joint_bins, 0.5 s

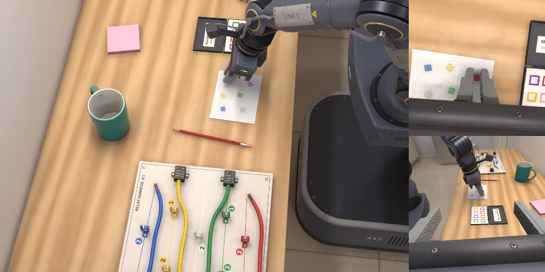R joints 25 20 10 92 46 88 61, 445 -173 229, -1 95 -30, 100 3 4, 110. L joints -7 24 7 118 -52 34 53, 459 152 24, 33 0 -94, 1 -100 0, 9. Torso joints 418. Camera 382 950 1165, 9 -49 -87, -99 -12 -3

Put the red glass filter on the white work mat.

128 128 128 128 128 128 128 255 128 131 125 129 124 124 131 20 128
